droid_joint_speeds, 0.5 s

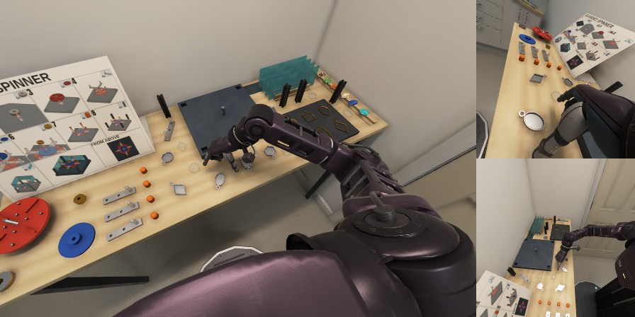R joints 33 43 -43 120 67 -72 0, 399 -64 900, -15 9 -98, 53 85 -1, 60, tips 13 -11 103, 13 89 104, 5 36 63, -8 34 56, -18 32 50. Torso joints 684. Base. Camera 116 -24 1391, 50 -17 -85, -33 -95 0

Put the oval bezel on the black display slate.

[0.01, -0.02, -0.01, 0.00, 0.00, -0.01, -0.02, 0.25, 0.000, 0.000, 0.000, 0.000, 0.000, 0.000, 0.000, 0.000, 0.000, 0.000, 0.000, 0.000, 0.000, 0.000, 0.000, 0.000, 0.000, 0.000, 0.000]
